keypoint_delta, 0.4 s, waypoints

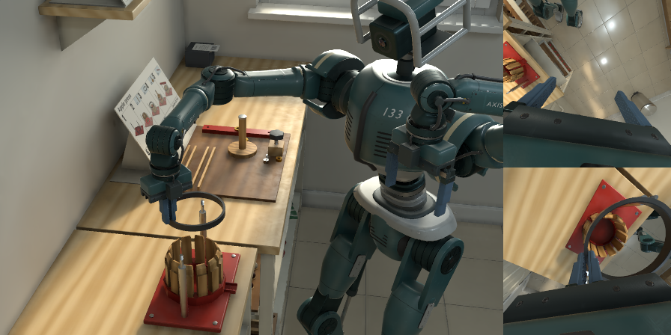R -185 915 1270, 0 100 1, 80 -1 59, 6. L 310 679 1022, 0 100 0, 59 0 -81, 110. Base. Camera 1158, 1 52 85, 100 -1 0

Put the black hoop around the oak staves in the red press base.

R494568479505499502496499495 L500500500 B500500500
